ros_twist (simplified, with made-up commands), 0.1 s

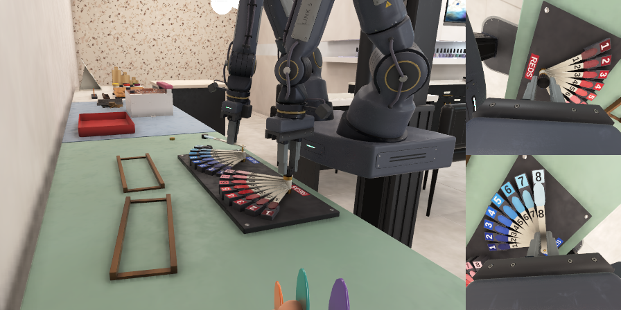R 314 -159 77, 9 -9 -99, -71 -71 0, 12. L 288 135 74, 0 0 -100, 96 27 0, 24. Base. Camera 701 832 330, -35 -90 -27, -93 36 1

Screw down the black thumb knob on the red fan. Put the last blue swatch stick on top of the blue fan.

right_twist: {linear: {x: -0.009, y: 0.008, z: -0.013}, angular: {x: 0.00, y: 0.00, z: 0.00}}
right_gripper: {position: 0.000}
left_twist: {linear: {x: 0.000, y: 0.000, z: 0.000}, angular: {x: 0.00, y: 0.00, z: 0.00}}
left_gripper: {position: 0.000}
cmd_vel: {linear: {x: 0.000, y: 0.000}, angular: {z: 0.00}}
